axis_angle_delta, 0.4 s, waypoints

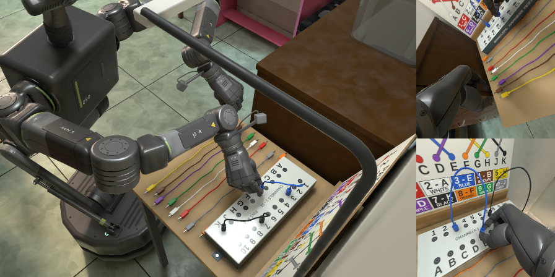R 661 -56 88, 49 19 -85, 36 -93 0, 0, tips 16 37 124, 16 59 126, 7 45 63, -10 43 56, -22 41 51. L 484 177 99, 7 25 -97, -95 30 0, 8, tips 15 -30 125, 15 -63 126, 6 -43 74, -10 -40 66, -21 -39 60. Base. Camera 714 -543 900, -24 57 -79, 92 39 0

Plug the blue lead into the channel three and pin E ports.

right position: 0.0 -0.2 -0.2; thumb: 0.1 1.0 -0.3; index: 0.1 -1.1 -0.3; ring: 0.0 0.0 -0.1; little: 0.1 -0.1 0.1
left position: 0.0 -0.2 0.0; gripper: 0.9; thumb: 0.0 0.1 0.0; index: 0.0 0.0 0.0; middle: 0.0 0.0 0.0; ring: 0.0 0.0 0.0; little: 0.0 0.0 -0.1
base: 0.0 0.0 0.0
